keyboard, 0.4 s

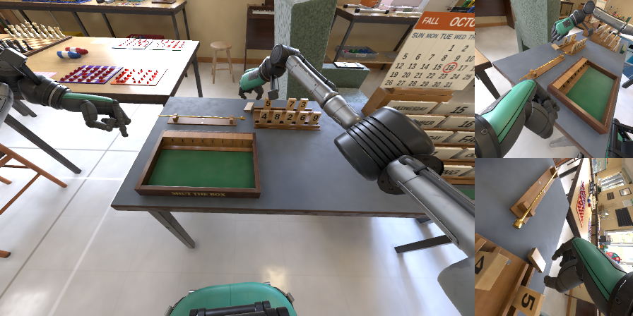R 65 340 599, 16 86 49, -98 7 20, 23, tips 15 20 125, 15 73 125, 6 43 74, -10 41 66, -22 39 59. L -308 303 329, 52 70 -49, -58 -13 -80, 0, tips 21 -44 81, 18 -48 125, 6 -43 74, -10 -40 66, -22 -39 60. Base. Head -5 33. Camera 387, 2 77 63, 100 -3 0

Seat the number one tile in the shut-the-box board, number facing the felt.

R> a1 f14 l2
